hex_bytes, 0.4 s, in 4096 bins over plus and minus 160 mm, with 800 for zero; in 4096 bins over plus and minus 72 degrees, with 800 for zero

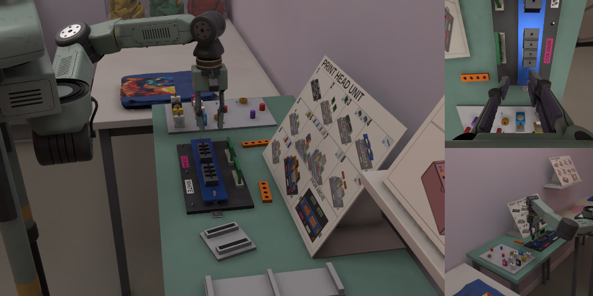R -37 551 1183, 0 100 -1, -99 0 -16, 37. Base. Camera 644, -1 47 88, 100 1 0

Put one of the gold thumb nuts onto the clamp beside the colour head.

3836D87F77FA7FF80FB1E800800800
